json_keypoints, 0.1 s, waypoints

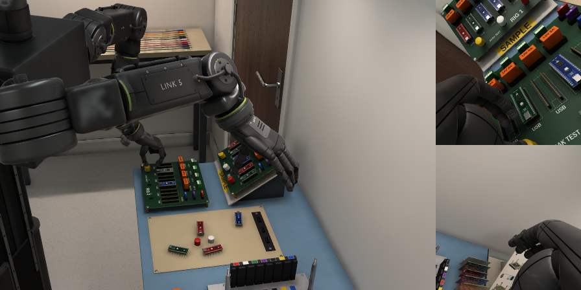R 559 -105 502, 0 0 -100, 100 0 0, 81, tips 13 -10 103, 18 89 104, 3 90 105, -11 90 102, -24 88 86. L 126 482 56, -2 -1 -100, -88 -47 2, 23, tips 13 -21 104, 20 -56 105, 6 -57 105, -8 -34 55, -18 -33 50. Base. Camera 640 -829 1020, -19 82 -54, 97 24 3
{"right": {"points": [558.8, -105.4, 621.9, 508.3, -105.1, 502.0, 608.9, -105.2, 501.8], "thumb": [12.5, -10.4, 103.3], "index": [17.7, 89.0, 104.3], "middle": [3.3, 89.6, 105.3], "ring": [-10.5, 89.9, 102.2], "little": [-23.7, 87.8, 85.8]}, "left": {"points": [127.8, 482.9, 175.5, 106.8, 471.6, 55.9, 144.9, 492.0, 55.1], "thumb": [13.2, -20.9, 104.0], "index": [20.3, -56.4, 105.4], "middle": [5.6, -57.0, 105.1], "ring": [-8.0, -33.5, 55.4], "little": [-17.5, -32.8, 49.7]}, "base": [0.0, 0.0, 0.000]}

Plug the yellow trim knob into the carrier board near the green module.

{"right": {"points": [560.1, -101.6, 621.8, 509.6, -101.7, 501.9, 610.2, -101.8, 501.7]}, "left": {"points": [126.1, 483.7, 174.5, 106.6, 473.0, 54.5, 145.3, 493.8, 54.4], "thumb": [15.3, -21.8, 104.9], "index": [20.3, -57.4, 105.4], "middle": [5.6, -57.8, 105.3], "ring": [-8.0, -33.7, 54.9], "little": [-18.1, -33.8, 48.4]}, "base": [-0.2, -0.1, 0.000]}
